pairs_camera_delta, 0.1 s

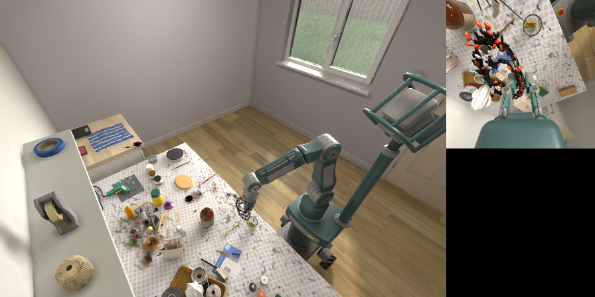R 127 301 1050, 1 75 66, 100 -3 2, 14. Base. Camera 1210, 0 -76 -65

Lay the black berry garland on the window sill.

position x=+1 y=+0 z=-1 grip=-2 | base forward=-12 left=-14 turn_left=-2.2
